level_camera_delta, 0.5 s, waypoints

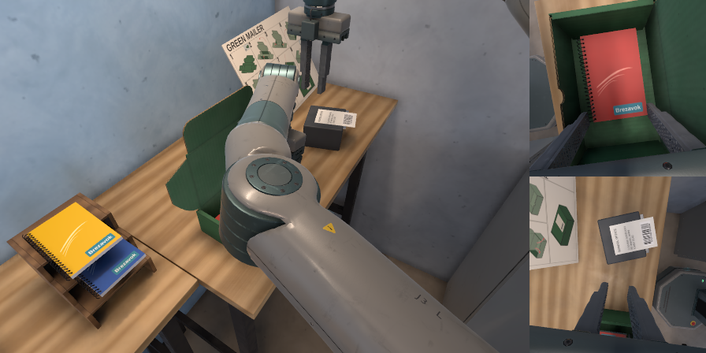R 108 361 724, 0 100 0, 81 0 -59, 34. L -8 532 532, -10 98 -14, -81 0 59, 98. Base. Camera 574, -2 67 74, 100 3 0

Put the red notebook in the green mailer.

R500500499500499500500 L500521499503500499515 B500500500
